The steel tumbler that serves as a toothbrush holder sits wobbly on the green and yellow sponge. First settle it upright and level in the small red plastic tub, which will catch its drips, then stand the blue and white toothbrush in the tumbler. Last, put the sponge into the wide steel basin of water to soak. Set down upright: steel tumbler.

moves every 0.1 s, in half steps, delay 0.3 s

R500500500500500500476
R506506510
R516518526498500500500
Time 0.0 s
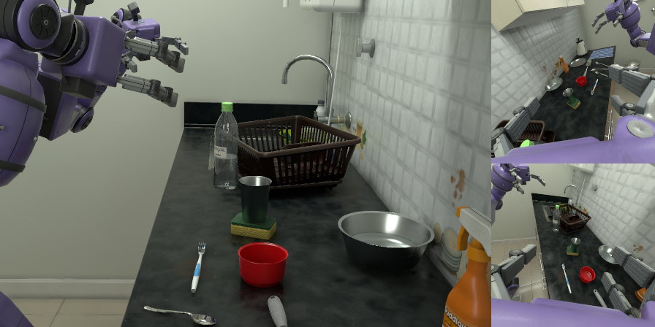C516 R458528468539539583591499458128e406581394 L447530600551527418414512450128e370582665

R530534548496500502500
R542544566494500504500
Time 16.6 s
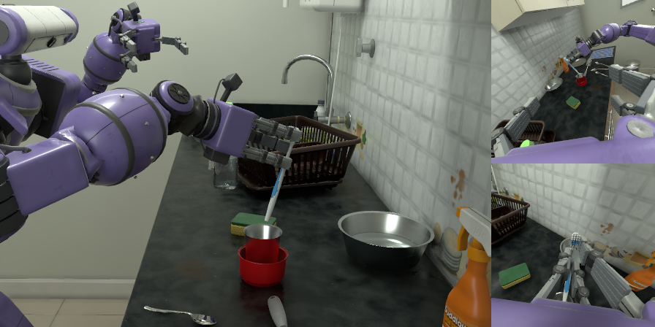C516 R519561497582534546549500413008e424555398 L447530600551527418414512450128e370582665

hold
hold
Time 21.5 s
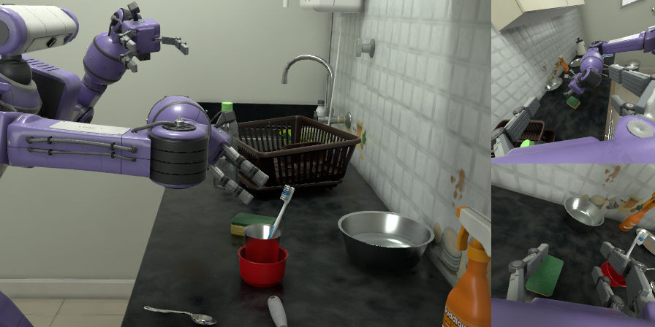C516 R507596542578557472479482404095e473555476 L447530600551527418414512450128e370582665

R492518522500506504500e496482536
R494510508e498492516
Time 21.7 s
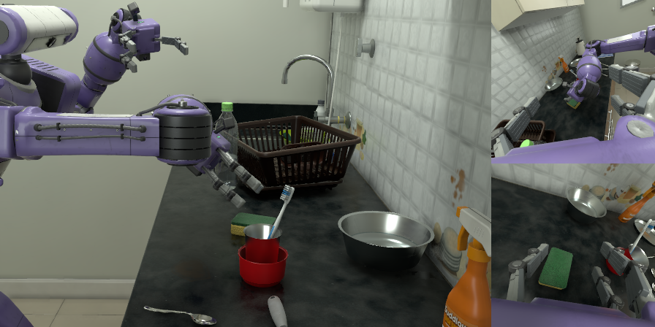C516 R505601547574558466473480406095e473553486 L447530600551527418414512450128e370582665

R498500502502500502500
hold
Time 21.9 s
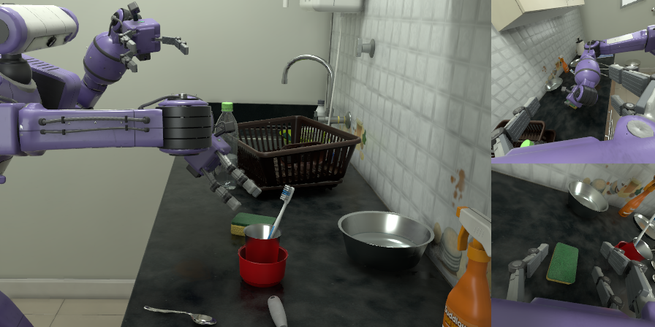C516 R504604550572559463470479407095e473551491 L447530600551527418414512450128e370582665

hold
R508518498e500496500
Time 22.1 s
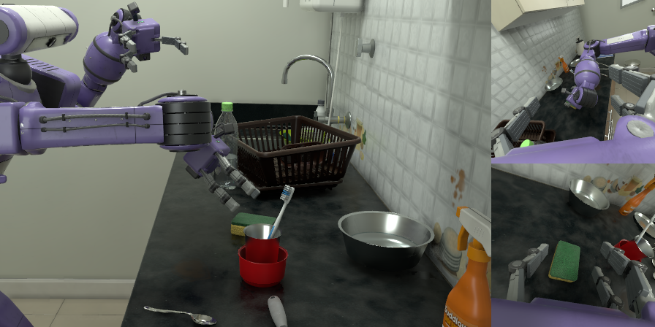C516 R503604550571560464470479407095e473550491 L447530600551527418414512450128e370582665

R514536496e498486508
R518546494e498482508
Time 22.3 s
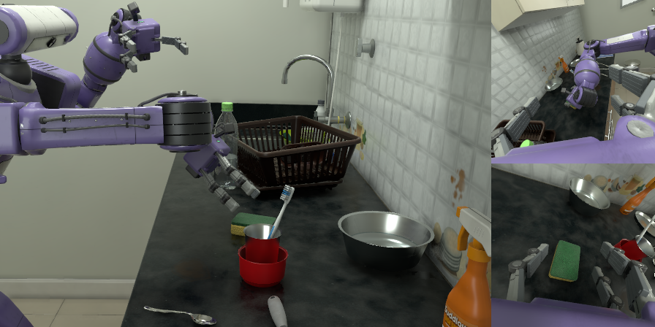C516 R503604550571560464470479407095e473550491 L447530600551527418414512450128e370582665

R518548496e496478516
R514542496e498488512
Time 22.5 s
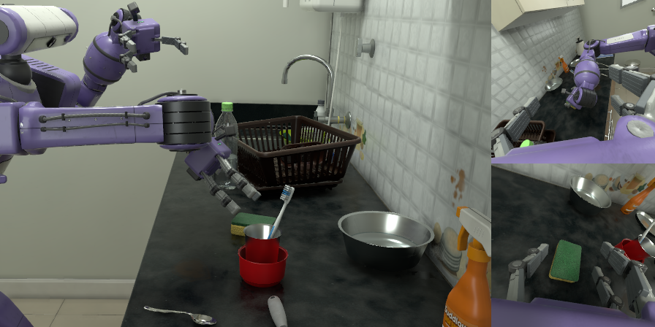C516 R504606550571560464470479407095e473550491 L447530600551527418414512450128e370582665

R508526498e498494510
R504514498e500500502
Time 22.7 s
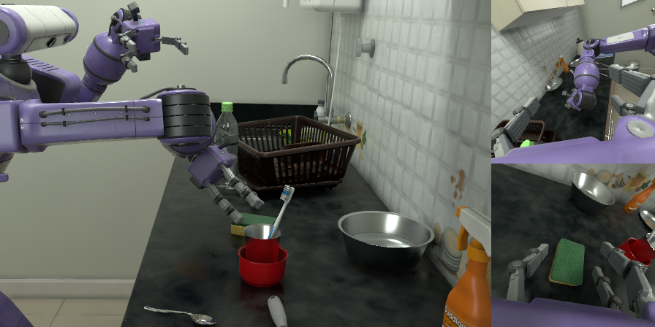C516 R507613549571560464470479407095e472547493 L447530600551527418414512450128e370582665

Re500498498
hold
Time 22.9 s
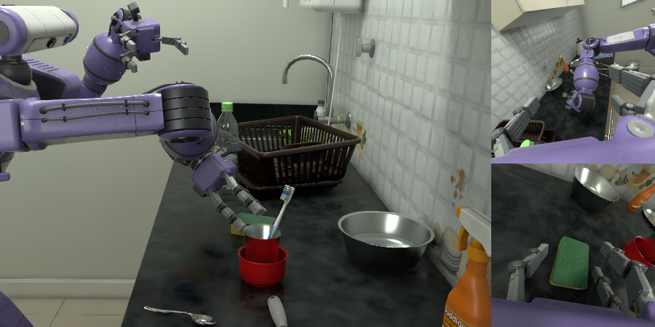C516 R508617549571560463470479407095e472546494 L447530600551527418414512450128e370582665

R500498500500500500460
R500500500500500500460
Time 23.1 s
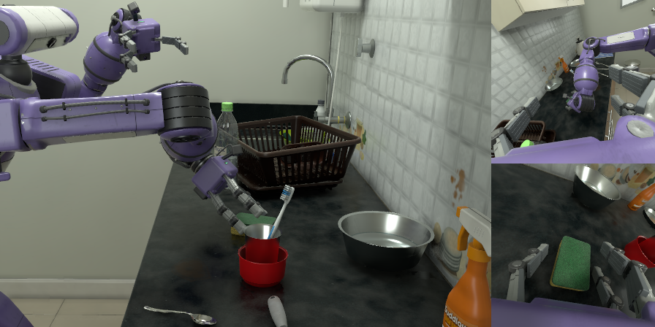C516 R508617549571560464470479407095e472546494 L447530600551527418414512450128e370582665

R500500500500500500460
hold
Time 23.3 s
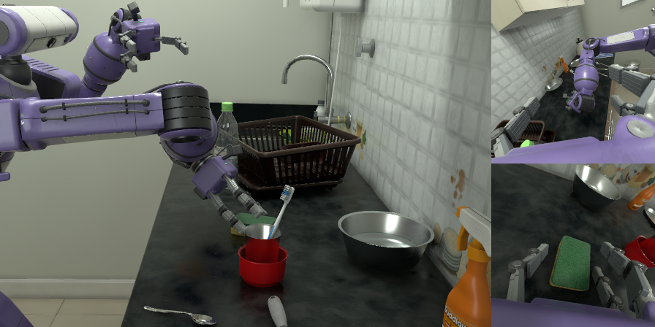C516 R508617549571560464470479407095e472546494 L447530600551527418414512450128e370582665

hold
R500500500500500500460
R500500500500500500470
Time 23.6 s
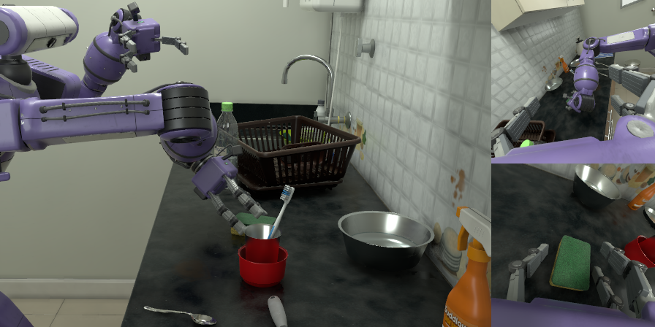C516 R508617549571560464470479407094e472546494 L447530600551527418414512450128e370582665

hold
hold
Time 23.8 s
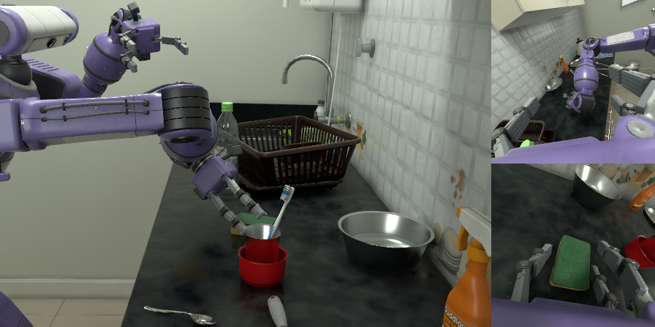C516 R508617549571560464470479407065e472546494 L447530600551527418414512450128e370582665

hold
R502478500502496502500
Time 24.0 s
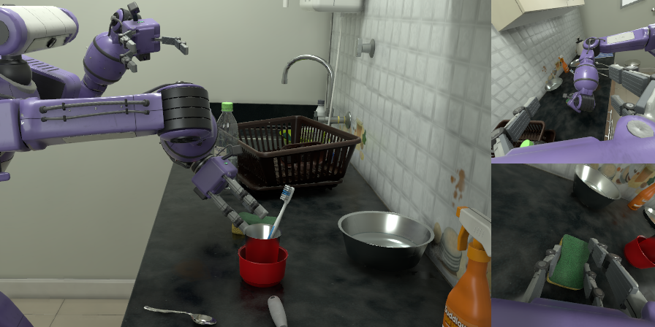C516 R508616549571560464470479407047e472546494 L447530600551527418414512450128e370582665

R506454498504490506500
R530440486504488506500
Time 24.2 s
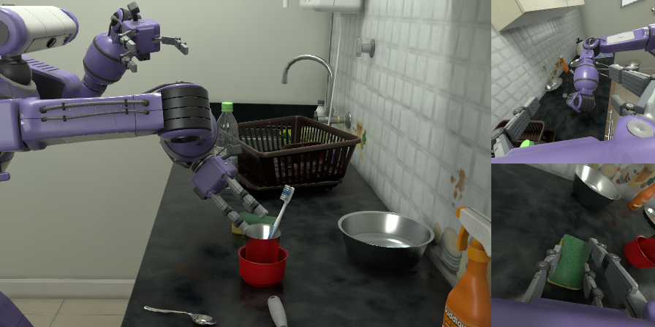C516 R508616549571560464470479407047e472546494 L447530600551527418414512450128e370582665

R556438474502490506500
R578440465502492506500e496460440
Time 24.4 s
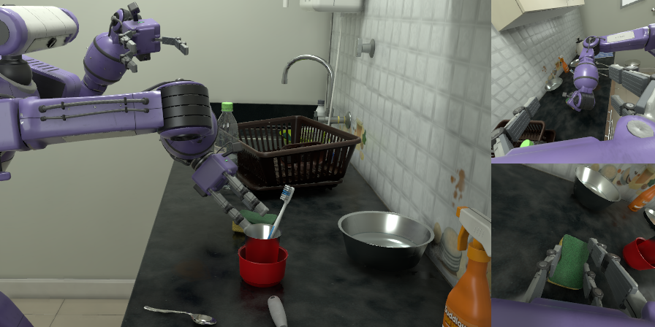C516 R509612548571562467474480406046e472543490 L447530600551527418414512450128e370582665

R586446463504492506500e494466444
R588452461504492504500e492470446
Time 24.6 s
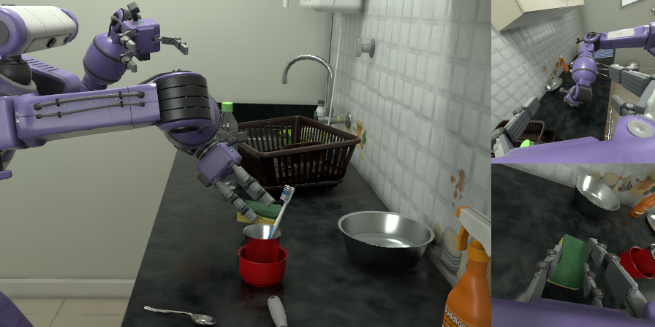C516 R514605546571564470478480404046e472538484 L447530600551527418414512450128e370582665

R588460459502492504500
R594460457502492504500
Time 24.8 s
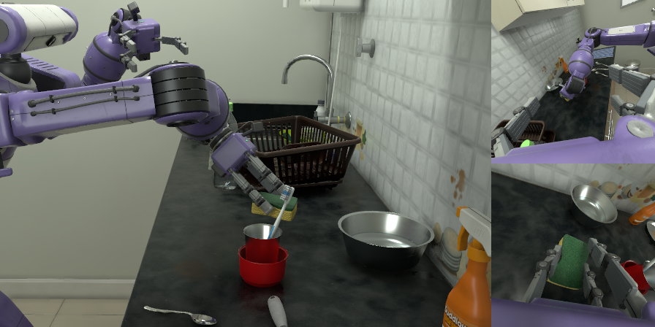C516 R524599542570566473481481404046e471534478 L447530600551527418414512450128e370582665

R594470455502494504500
R596482455502494504500
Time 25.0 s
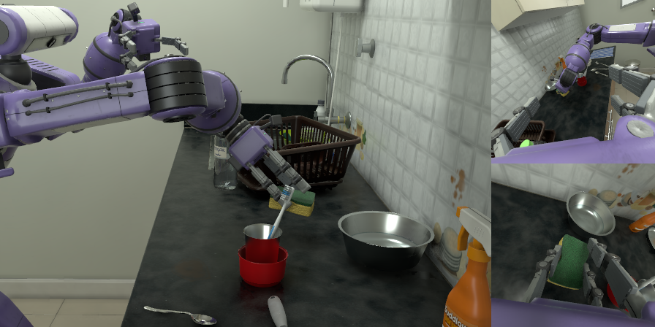C516 R534594537570567476485481403046e471532473 L447530600551527418414512450128e370582665

R598492457502492504500
R598502455502492504500
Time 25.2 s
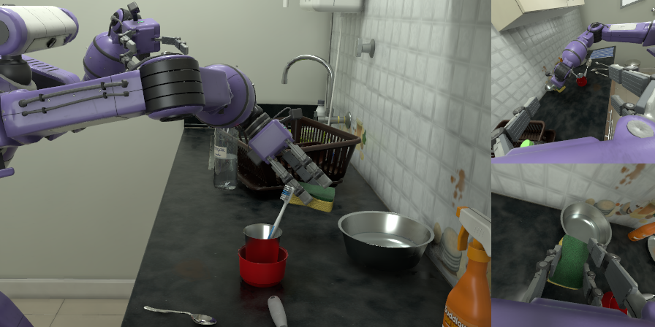C516 R544591532569569478487482403046e470532469 L447530600551527418414512450128e370582665

R596510455502492504500e504518504
R588510461502492502500e506520512
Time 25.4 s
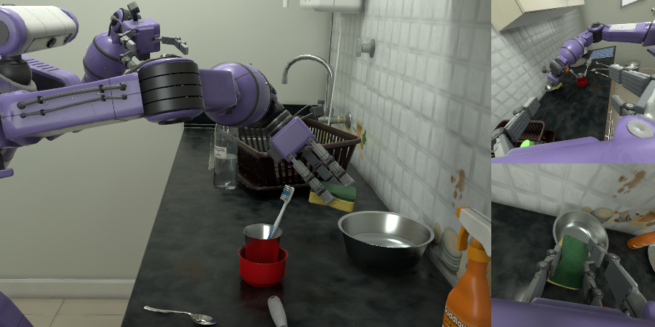C516 R552589529568570480489482402046e470532468 L447530600551527418414512450128e370582665

R576510467502494502500
R554512478500496502500
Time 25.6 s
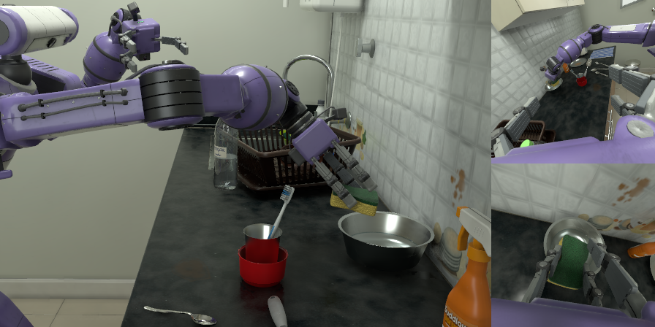C516 R565590523567572483493483402046e471536468 L447530599551527418414512450128e370582665

R536508486500496500500
R516506494
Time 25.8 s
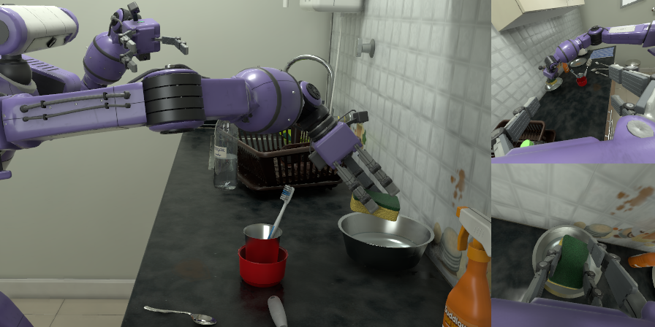C516 R572591520567573484495483402046e471537469 L447530600551527418414512450128e370582665

R504502498
hold
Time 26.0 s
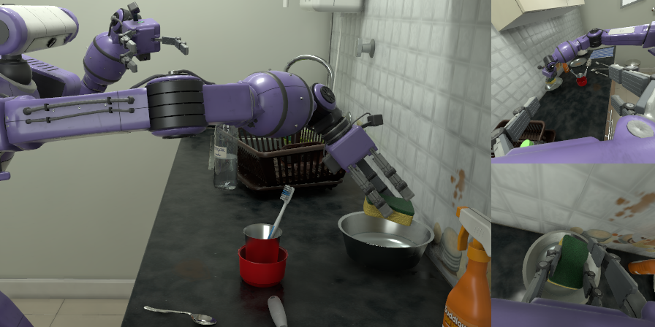C516 R578592517566573485497483401046e472539472 L447530600551527418414512450128e370582665

hold
hold
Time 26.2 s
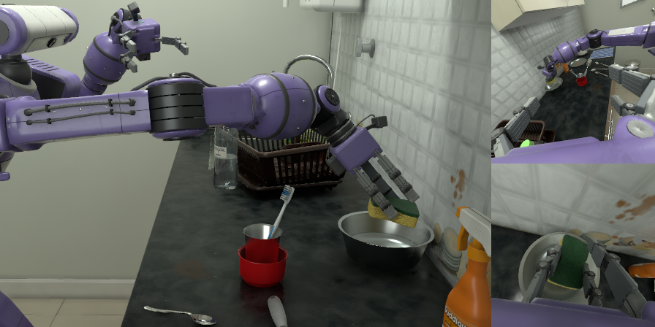C516 R579592517567573486498483401046e472540472 L447530600551527418414512450128e370582665

hold
R498500502
hold
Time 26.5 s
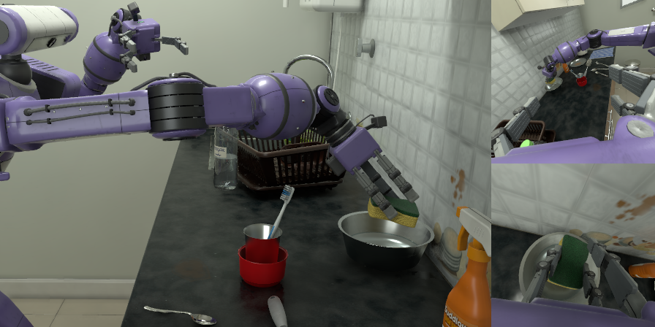C516 R579592517567573486498483401046e472540472 L447530600551527418414512450128e370582665

hold
hold
R500514500
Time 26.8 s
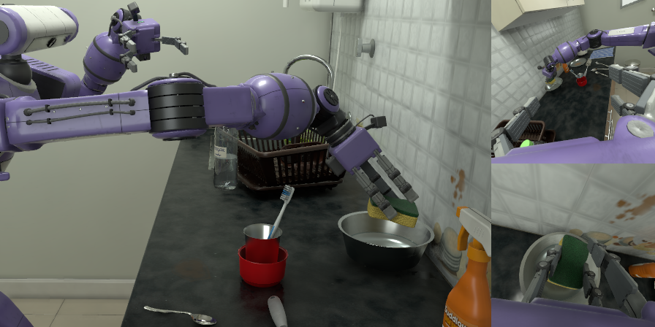C516 R579592517567573486498483401046e472540472 L447530600551527418414512450128e370582665

R500532500
R500550500
R500558500
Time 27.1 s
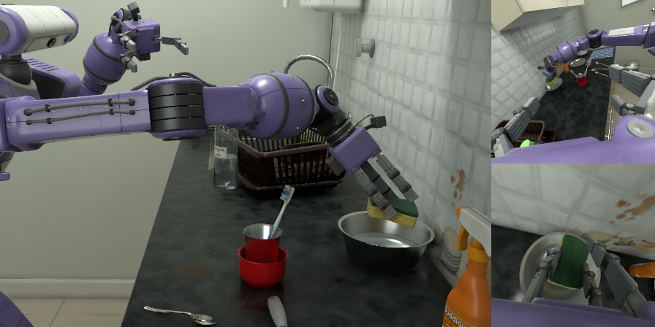C516 R579592517567573486498483401046e472541472 L447530600551527418414512450128e370582665

R500556502
R500548500
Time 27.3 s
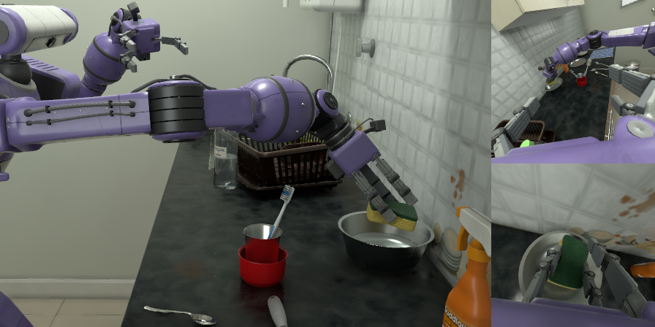C516 R579595517567573486498483401046e472542472 L447530600551527418414512450128e370582665

R500534500
R500522500
